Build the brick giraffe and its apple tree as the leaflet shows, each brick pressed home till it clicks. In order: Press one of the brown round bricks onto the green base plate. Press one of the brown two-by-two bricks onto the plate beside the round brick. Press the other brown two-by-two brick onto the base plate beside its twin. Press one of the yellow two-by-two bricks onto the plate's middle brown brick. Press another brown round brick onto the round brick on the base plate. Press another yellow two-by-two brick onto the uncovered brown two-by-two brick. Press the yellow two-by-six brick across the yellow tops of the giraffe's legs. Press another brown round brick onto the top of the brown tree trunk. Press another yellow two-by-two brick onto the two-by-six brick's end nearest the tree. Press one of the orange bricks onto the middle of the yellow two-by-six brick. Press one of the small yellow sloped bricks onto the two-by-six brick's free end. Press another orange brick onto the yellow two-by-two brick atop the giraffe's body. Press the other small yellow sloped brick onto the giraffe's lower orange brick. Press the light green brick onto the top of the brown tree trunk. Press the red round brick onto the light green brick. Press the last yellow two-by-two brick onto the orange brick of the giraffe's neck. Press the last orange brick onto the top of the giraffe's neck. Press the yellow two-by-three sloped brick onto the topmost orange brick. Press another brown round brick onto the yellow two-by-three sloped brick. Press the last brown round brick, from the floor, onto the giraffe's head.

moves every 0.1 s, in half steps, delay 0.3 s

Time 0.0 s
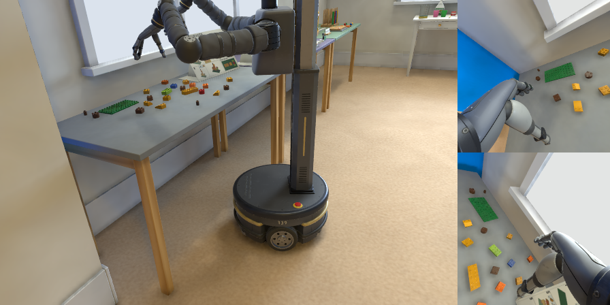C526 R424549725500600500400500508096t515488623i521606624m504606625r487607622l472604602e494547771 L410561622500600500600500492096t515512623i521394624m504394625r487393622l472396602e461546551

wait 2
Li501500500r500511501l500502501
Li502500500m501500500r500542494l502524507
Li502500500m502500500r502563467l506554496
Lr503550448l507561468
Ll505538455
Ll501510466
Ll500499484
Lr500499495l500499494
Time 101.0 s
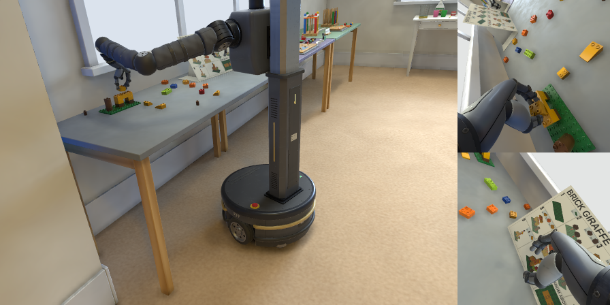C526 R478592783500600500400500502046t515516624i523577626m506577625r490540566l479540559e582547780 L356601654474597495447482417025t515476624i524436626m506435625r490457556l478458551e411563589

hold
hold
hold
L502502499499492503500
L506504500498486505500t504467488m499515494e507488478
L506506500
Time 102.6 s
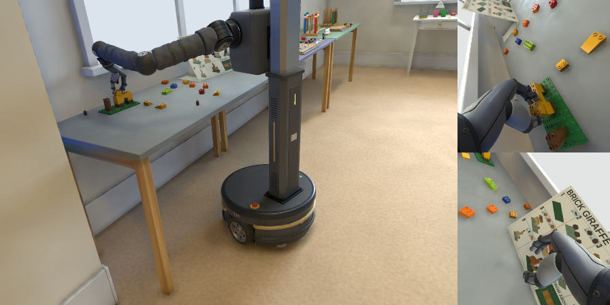C526 R478591783500600500400500502046t515516624i523577626m506577625r490540566l479540559e582546780 L353605652480598495452485414025t515476624i524436626m506435625r490457556l478458551e410564592

L500530500
hold
hold
L500514500499500498500t502482496i499508498m500507498
L501500502500500500500t500499500i500500501m500500501
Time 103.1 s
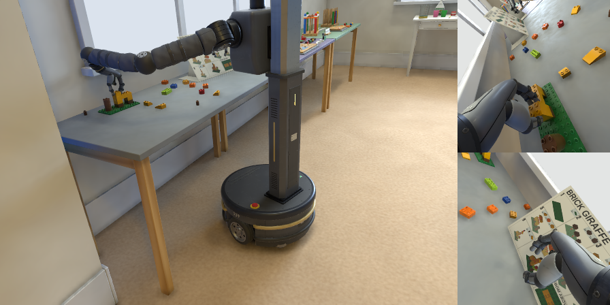C526 R479591783500600500400500502046t515516624i523577626m506577625r490540566l479540559e582546780 L352606652497600499451498413025t514478624i524438625m505436624r490457556l478458551e408565601

L501498502t500501500i500499500m500499500
L503496501t500502500i500497500m500497500
L502480499t500503499i500496499m500496499
L501462504t500506500i500489500m500492500r500501502l500501501
L510464530503500501500t501506500i500488500m500490500r500503503l501503503
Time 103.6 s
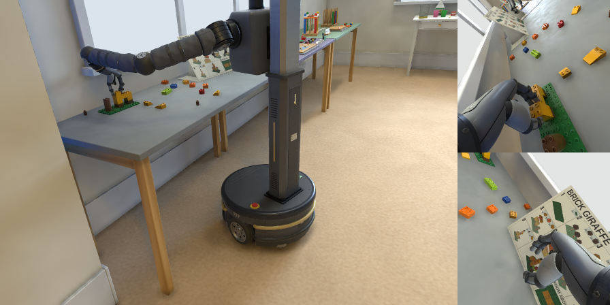C526 R478592783500600500400500502046t515516624i523577626m506577625r490540566l479540559e582547780 L353605653498600499451498413031t514481624i524435626m506434625r490457556l478458551e408565600

L521476560503500503500t501502500r500502506l500501504
L528492579t501499500m501496500r500501504l500501503
L529500585501500504500r500500503l500501506
L532506586504500505500r500500502e497510522
L531506584504500505500r500500502
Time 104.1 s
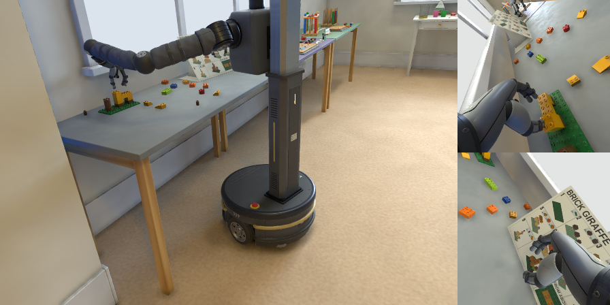C526 R478592783500600500400500502046t515516624i523577626m506577625r490540566l479540559e582546780 L356599664496600500451498413047t515485624i524423625m506423625r490460561l478460554e407564603

L531506584504500505500r500500502
L532508586504500505500r500500502l501500501
L530508587504500505500r500500502
L529506585504500505500
L531506584504500505500
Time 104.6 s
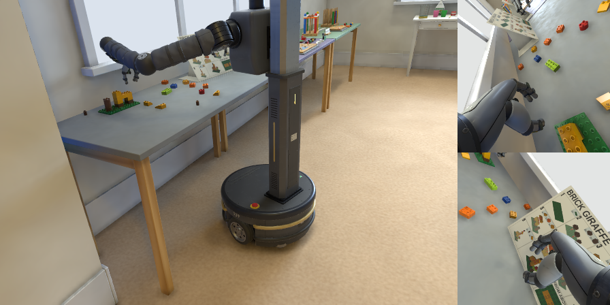C526 R478592783500600500400500502046t515516624i523577626m506577625r490540566l479540559e582547780 L365601687491600503451498413046t515484624i524423625m506423625r490460564l478461559e406568611

L531506584504500505500
L531506584504500505500
L529506585506500504500
L530506587506500506500
L531506584505500507500
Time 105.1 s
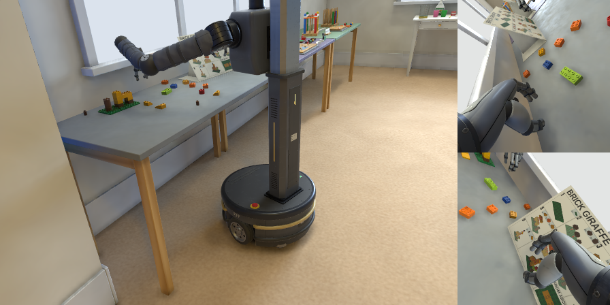C526 R478592783500600500400500502046t515516624i523577626m506577625r490540566l479540559e582547780 L373602711487599506451499413046t515484624i524423625m506423625r490460566l479461560e407571625

L531506584504500505500e510496558
L529506585504500505500
L529506585504500505500
L531506584504500505500
L531506584504500505500
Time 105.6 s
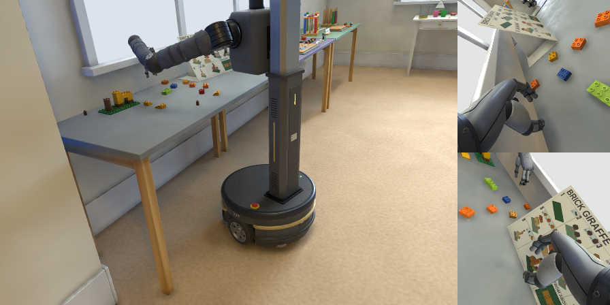C526 R478592783500600500400500502046t515516624i523577626m506577625r490540566l479540559e582546780 L381604735482598510451500413046t515484624i524423625m506423625r490460566l479461560e410571642

L531512582504500505500
L525524572
L519534555501502504500
L511536532
L504532511503500501500
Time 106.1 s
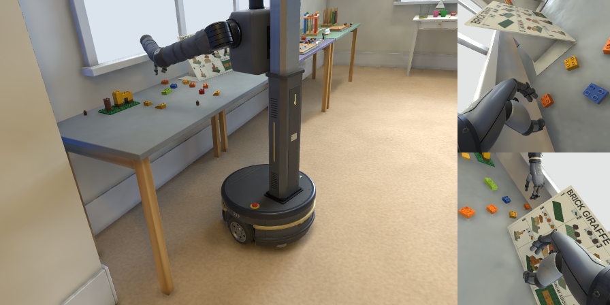C526 R478592783500600500400500502046t515516624i523577626m506577625r490540566l479540559e582547780 L389608757479597512451500413046t515484624i524423625m506423625r490460566l479461560e417570661

L500518500
hold
L502500499
hold
hold
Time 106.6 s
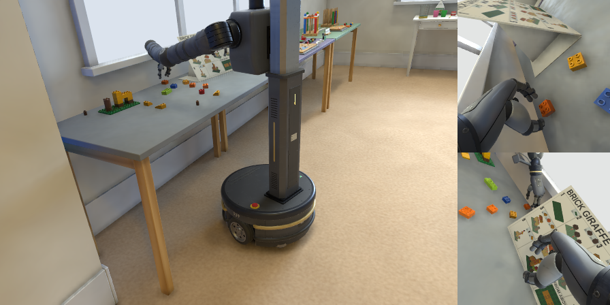C526 R478592783500600500400500502046t515516624i523577626m506577625r490540566l479540559e582547780 L390614761478597513450500413046t515484624i524422625m506423625r490460566l479461560e420571665

hold
L504522499t500495500i500505500m500504500
L508544499
L506544500t500495500i500505500m500504500
L500526500501498502500t500496500i500505500m500504500
L499512498t500496500i500505500m500504500
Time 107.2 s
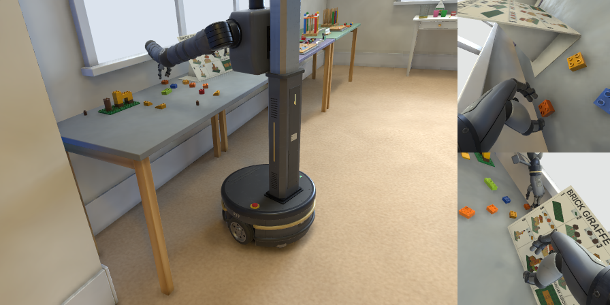C526 R478592783500600500400500502046t515516624i523577626m506577625r490540566l479540559e582547780 L391617761478597513450500413042t515482624i524425625m506425625r490460566l479461560e421574665

Lt500496500i500505500m500504500
L500500500t500496500i500505500m500504500
Lt500501500i500501500m500504501
Lt500499499i500502499m500499500
Lt501486497i499507498m500504498r500500499l500500498
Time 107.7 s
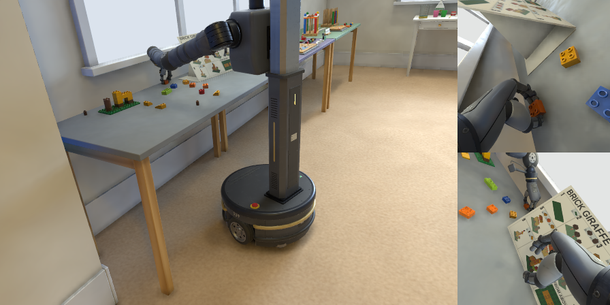C526 R478592783500600500400500502046t515516624i523577626m506577625r490540566l479540559e582547780 L391623761477596513451500413029t515477625i524433626m506432625r490460566l479461560e422575665

Lt502473492i498512497m499509496r500500497
L500496500t503467488i498516495m499514494l501500497
L499480498500498500500m499515494r500500497
L497460491500494500500i498518494r500500497l501499497
L489452468503486501500t504470489i497518494e467496448
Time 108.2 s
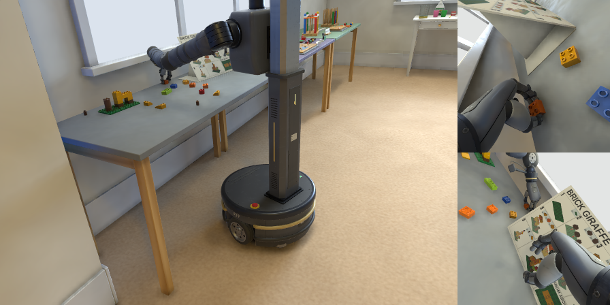C526 R478592783500600500400500502046t515516624i523577626m506577625r490540566l479540559e582547780 L391622761477597513451500413026t515473624i524433625m506432625r490460563l479461557e422575665

L482454443504478501500r500500497l500500498
L478468423504472501500l500500498
L476482417505468502500r500499497l500500498
L475488416505464502500
L475488416505462502500l500499498
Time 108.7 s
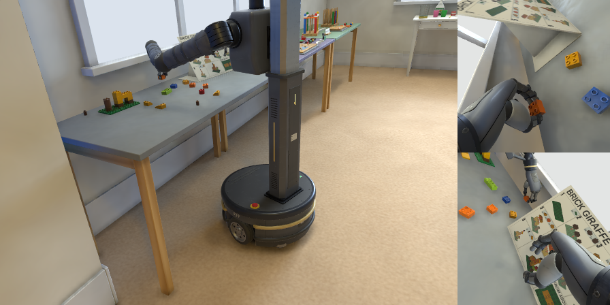C526 R478592783500600500400500502046t515516624i523577626m506577625r490540566l479540559e582547780 L388612750474596512465502406026t515474624i524433625m506433625r490460559l479461554e414576649

L474488414505462502500
L474490414506460504500r499499499
L475490416506458504500
L473488416504458505500r500499499l500499499
L473488416504458505500
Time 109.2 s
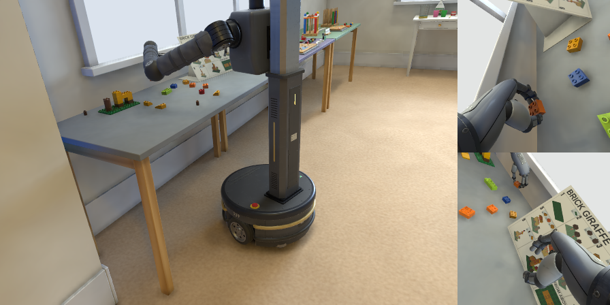C526 R478592783500600500400500502046t515516624i523577626m506577625r490540566l479540559e582547780 L380609726467594506500507400026t515474624i524433625m506433625r490459557l479459552e410579623

L473490416505458507500
L473490416503458508500r499498499
L473488416502458506500
L473488416500458506500
L473490416500460506500
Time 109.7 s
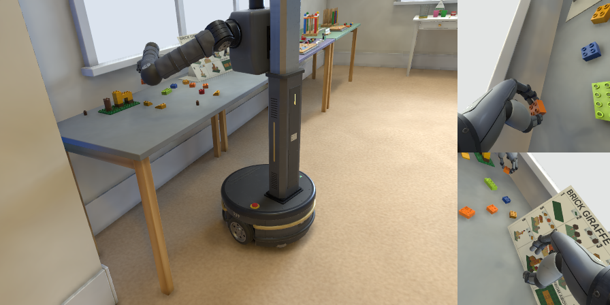C526 R478592783500600500400500502046t515516624i523577626m506577625r490540566l479540559e582547780 L373606703461592496538512408026t515474624i524433625m506433625r490458556l478459551e411577604

L473490416500462506500
L473490416500464506500
L473490416500466506500e508468455
L474490418498470505500
L476494424498474505500
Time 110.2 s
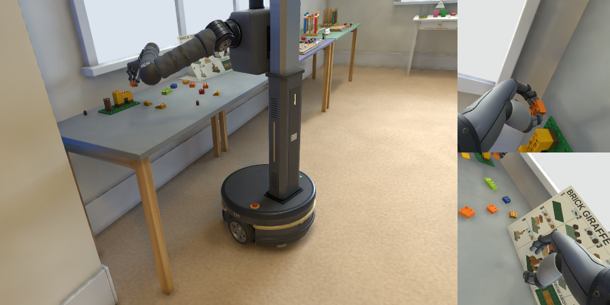C526 R478592783500600500400500502046t515516624i523577626m506577625r490540566l479540559e582547780 L365602677460590482570517431026t515474624i524433625m506433625r489457555l478458551e414573590

L480500435499480503500
L486508458499488503500
L493516481498494501500
L498514494
L499504498500498500500
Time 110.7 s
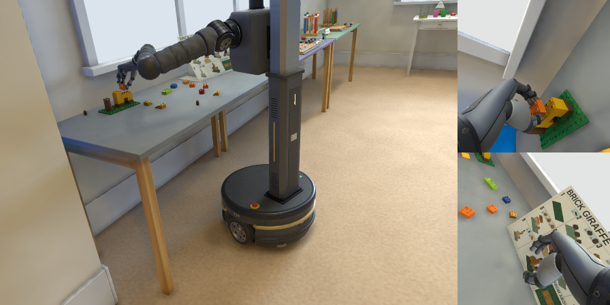C526 R478592783500600500400500502046t515516624i523577626m506577625r490540566l479540559e582546780 L359602660461588474581519444026t515474624i524433625m506433625r489457555l478458551e416565580

L500500500
hold
hold
hold
L497504499501498502500
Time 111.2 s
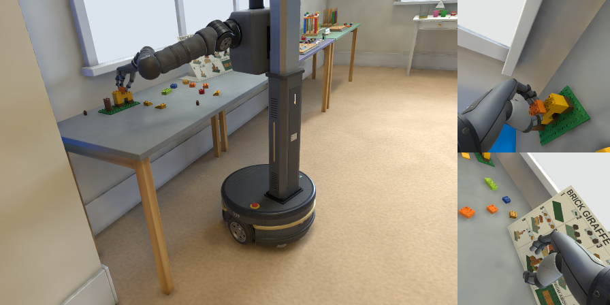C526 R478592783500600500400500502046t515516624i523577626m506577625r490540566l479540559e582546780 L359603660461588473582519446026t515474624i524433625m506433625r489457555l478458551e416565580

L496508499502496506500
L497510499
L498508501
L495502504
L491502505
L491502499
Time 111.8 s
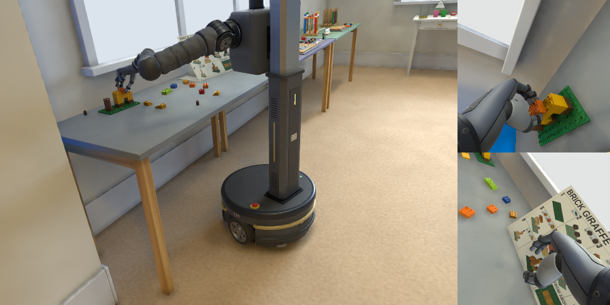C526 R478592783500600500400500502046t515516624i523577626m506577625r490540566l479540559e582546780 L358605660460587473582522447026t515474624i524434625m506433625r489457555l478458551e416566581

L491502493501500497500
L490504491503500484500
L490508495507500470500
L490524497507500466500
L493536498506500468500
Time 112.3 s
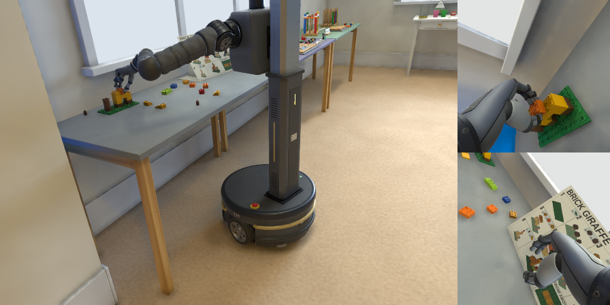C526 R478592783500600500400500502046t515516624i523577626m506577625r490540566l479540559e582546780 L356605659464590474583518447025t515474624i524434625m506433625r489457555l478458551e416566581

L497536499504502480500
L499534498501502489500
hold
hold
L502516499499500498500t504476493i499513497m500510497
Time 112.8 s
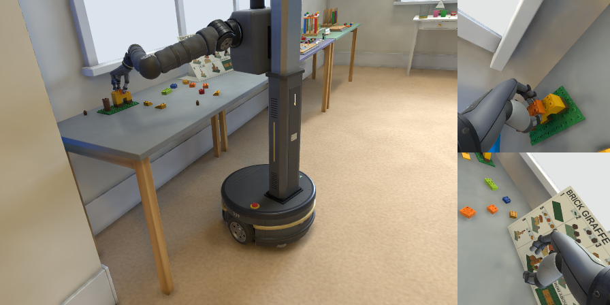C526 R479591783500600500400500502046t515516624i523577626m506577625r490540566l479540559e582546780 L355607659482596479585504448025t513474624i523434625m506433624r489457555l478458551e415566582

L503502501500500500500t501492498i500504499m500504499
L501500502t500501500i500499500m500500499
L501496502t500502500i500498500m500498500
L503480501t500502500i500497500m500497500
L506462504500504500500t500503500i500496500m500496500
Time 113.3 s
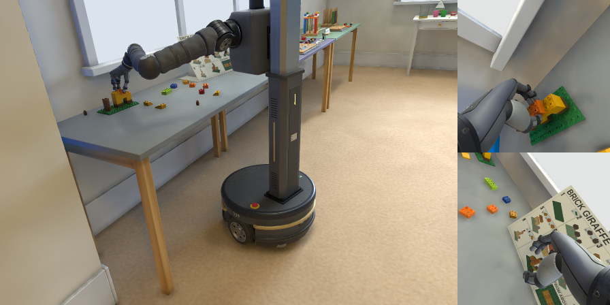C526 R478592783500600500400500502046t515516624i523577626m506577625r490540566l479540559e582547780 L355606659483596479585504448028t513476624i524433625m506432624r489457555l478458551e415565582

L524462528500522500500t501508500i500492500m500492501r500502504l500501504
L546472554500542500500t501507500m500494501l500501503
L560486570500556500500t501504500r500502507l501502505
L566498574500564500500i500498500r500501504l500500503
L563502571500566500500l500500503
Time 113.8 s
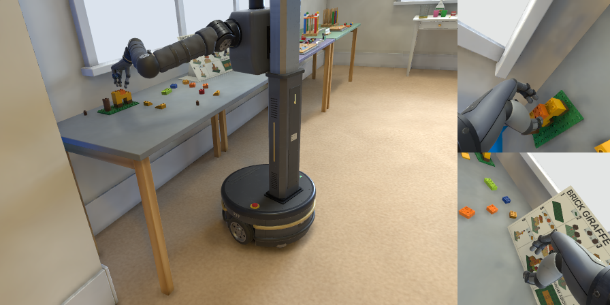C526 R478591783500600500400500502046t515516624i523577626m506577625r490540566l479540559e582546780 L361599665480596482576504435043t514483624i524425626m506424625r490458559l478459553e415564582

L557502567500566500500r500500502l500500503
L556502563501566497500l501500502
L553502560501566497500r500500502
L550502559500566500500r500500502l501500501
L549502557500566500500
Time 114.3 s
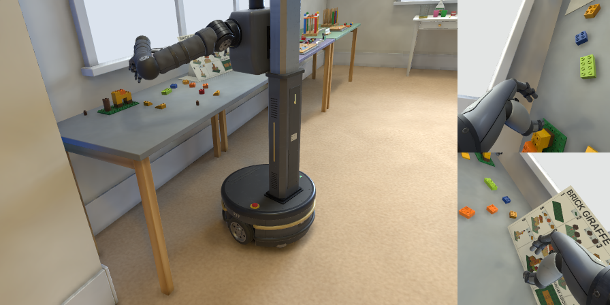C526 R478592783500600500400500502046t515516624i523577626m506577625r490540566l479540559e582546780 L377599685473596497524503403046t514484624i524423625m506423625r490459564l478460558e413567587

L546502554500566500500l500501501
L546502552500566500500
L549502549500566500500
L551502544498566501500
L555500538498566501500l501500500e491506565
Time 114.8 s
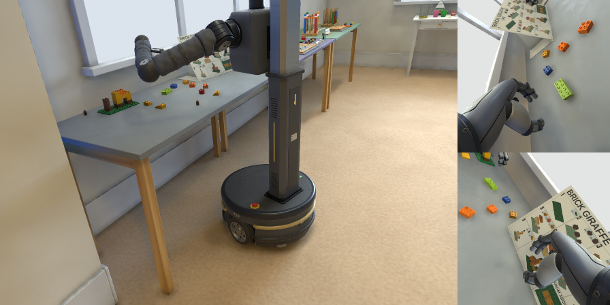C526 R478592783500600500400500502046t515516624i523577626m506577625r490540566l479540559e582546780 L390599701476596513463503407046t514484624i524423625m506423625r490459566l478461560e410573600

L560500532500566500500
L560502521500566500500
L563502512500566500500
L565502503500566500500
L564502497500566500500
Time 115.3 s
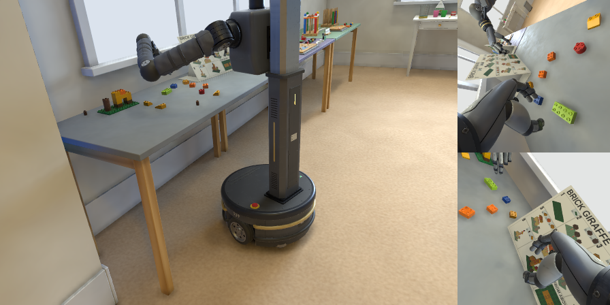C526 R478592783500600500400500502046t515516624i523577626m506577625r490540566l479540559e582547780 L406600711488596524415502447046t514484624i524423625m506423625r490459566l479461560e409576617

L564502488498566501500
L564502482499566503500
L563502474501566502500e502496529
L562502470500566500500e495478521
L561500468498564501500e487460517
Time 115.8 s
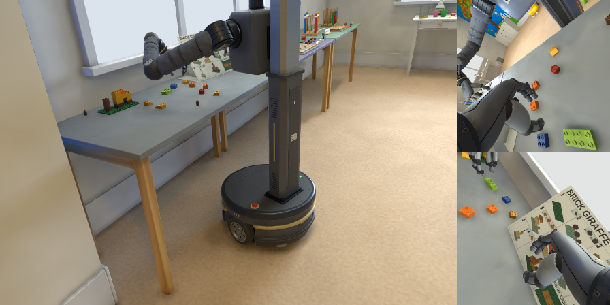C526 R478592783500600500400500502046t515516624i523577626m506577625r490540566l479540559e582547780 L425600709503596527400501507046t514484624i524423625m506423625r490459566l479461560e409577629

L561500468498564501500e486454520
L562502466500566500500e488454521
L564502465500566500500e492450530
L569502466500566500500e495450535
L570500465500566500500e497446541
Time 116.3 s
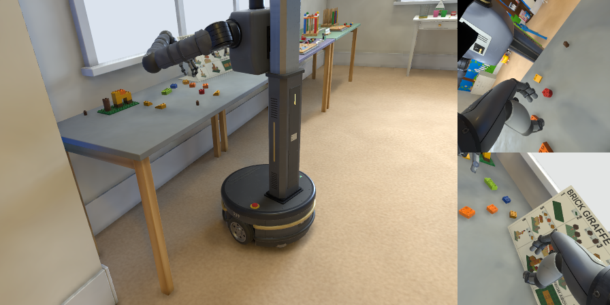C526 R478592783500600500400500502046t515516624i523577626m506577625r490540566l479540559e582547780 L442601701517596520423500564046t514484624i524423625m506423625r490459566l479461560e407568634

L574500462498564501500e502444548
L577504460498564501500e509448556
L578512462499564498500e518458566
L574522464499560498500e523472566
L554540473500550500500e523502555
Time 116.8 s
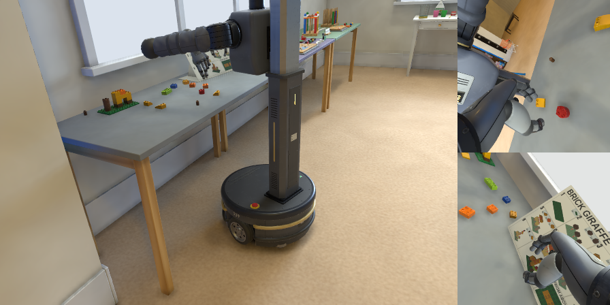C526 R478592783500600500400500502046t515516624i523577626m506577625r490540566l479540559e582547780 L462601690525597507475500597046t514484624i524423625m506423625r490459566l479461560e407553647

L532554483500540500500e523528543
L516550492500528500500e515530526
L506536498500516500500
L500518500
hold
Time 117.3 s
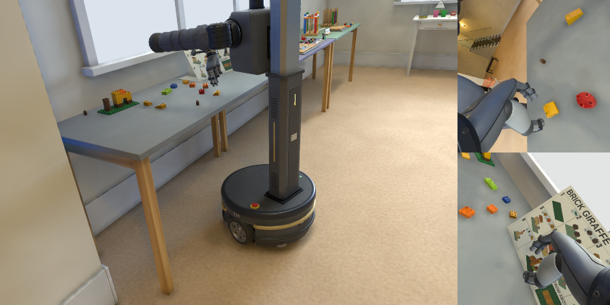C526 R478592783500600500400500502046t515516624i523577626m506577625r490540566l479540559e582546780 L475612683525597495519500598046t514484624i524423625m506423625r490459566l479461560e413554660

L500500500500500500500
hold
hold
L496522501500496500500t501495500i500505500m501505500
L492540503500494500500
L494538502i500505500m500505500
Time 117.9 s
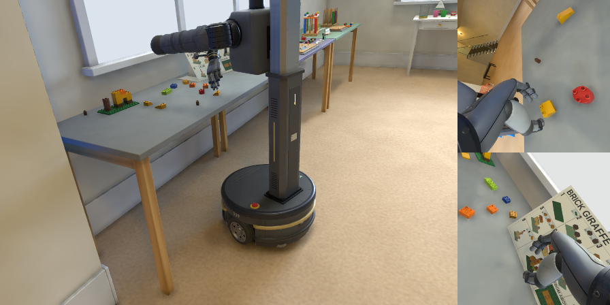C526 R478592783500600500400500502046t515516624i523577626m506577625r490540566l479540559e582546780 L475615683525597494522500598046t514484624i524423625m506423625r490459566l479461560e413556661

L498526501t500496500i500505500m500505500
L500514500i500505500m500505500
Lt500497500i500506500m500505500
Lt500497500i500506500m500505500
Lt500501500i500503500m500499500
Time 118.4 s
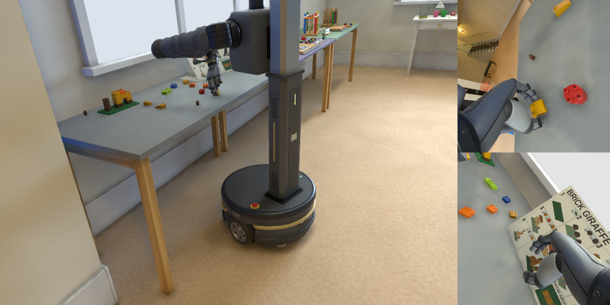C526 R478592783500600500400500502046t515516624i523577626m506577625r490540566l479540559e582546780 L474623684525597495519500598030t515477624i524432626m507432625r490459566l479461560e414560660

Lt501489498i499505498m500504498r500500499l500500499
Lt502476493i498510496m499510495r500500497l500500497
Lt503467489i498515495m499515494l501500497
L500496500r500500497
L498480501499494498500i498516495m499515494r500500497l501499498
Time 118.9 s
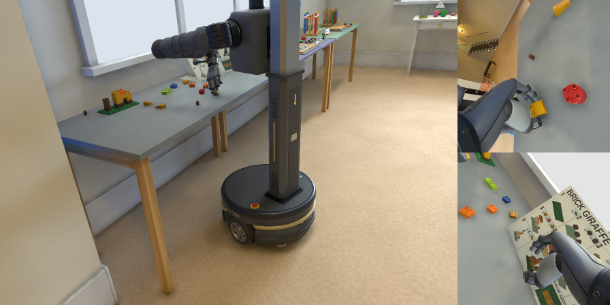C526 R478592783500600500400500502046t515516624i523577626m506577625r490540566l479540559e582546780 L474623684525597495519500598027t515476624i524434625m506434625r490459565l479461558e414560660

L492460501499484498500l501500498
L468454505499466498500r500500497l500500498e475470458
L441458508497450499500l500500498e466468433
L423470510497438497500t503469489r500499497l500500498e467480416
L417484512499434496500e472488412
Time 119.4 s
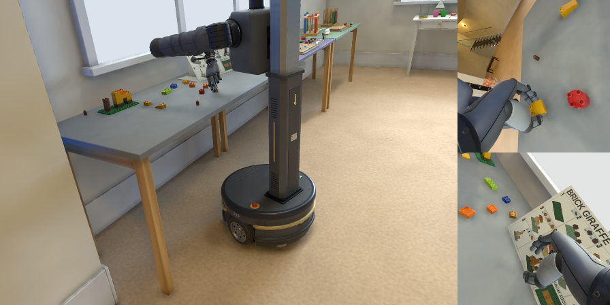C526 R478592783500600500400500502046t515516624i523577626m506577625r490540566l479540559e582546780 L471616684527596498506500600026t515475624i523434625m505435625r490460560l479461555e411556655

L420492513499432496500r500499498l500499498e478496412
L425492511499432496500e484498419
L429494510499432496500e490494427
L432494511501432496500r500499499l500499499
L434492510501432496500
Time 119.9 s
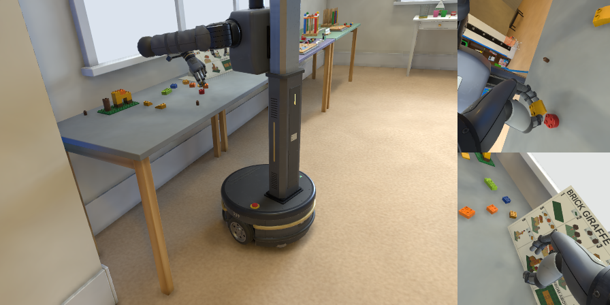C526 R478592783500600500400500502046t515516624i523577626m506577625r490540566l479540559e582546780 L450611688527596513447503585026t515475624i523434625m505435625r490459557l478460552e404553632

L435494508501432496500
L437494509501432497500e503494435
L440494510503432497500e506492437
L442494510503432497500e508494438
L442494510503432497500e511496439
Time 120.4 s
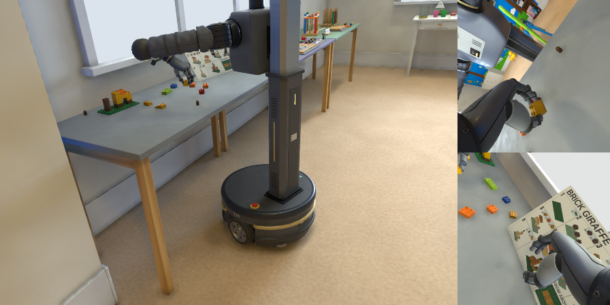C526 R478592783500600500400500502046t515516624i523577626m506577625r490540566l479540559e582546780 L431609691517595527407506535026t515475624i523434625m505435625r490458556l478459551e403552614

L444494509503432497500e512494443
L444494509504432499500
L444494511504434499500
L444494511506434498500
L444494511506432500500
